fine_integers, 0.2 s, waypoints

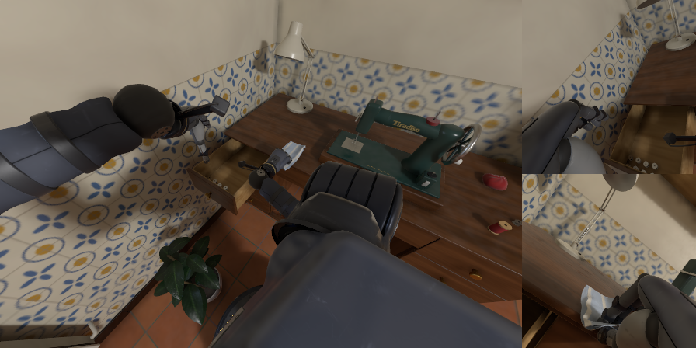R 351 -586 773, 3 -64 -76, 0 -76 64, 0, tips 12 37 125, 21 50 125, 4 53 128, -12 47 122, -28 49 109. L 431 -282 1048, 6 -22 -97, -68 70 -20, 96, tips 15 12 123, 21 -106 124, 4 -106 125, -13 -107 122, -28 -104 102. Camera 94 -63 1350, 37 -53 -76, -82 -58 0
35118,-58591,77272,24415,142,386,0,1206,3686,12484,2068,4983,12544,390,5293,12805,-1246,4748,12200,-2761,4895,10905,43126,-28245,104823,11424,-28703,3574,9600,1509,1203,12308,2110,-10571,12422,398,-10625,12528,-1254,-10685,12157,-2815,-10441,10220

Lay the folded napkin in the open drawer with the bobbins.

35096,-58741,77348,24450,134,351,0,1686,5998,11601,1967,3699,12043,460,4209,12271,-1230,4726,12167,-2750,4950,10905,43134,-28337,104793,11420,-28707,3561,9600,1509,1203,12308,2110,-10571,12422,398,-10625,12528,-1254,-10685,12157,-2816,-10441,10220
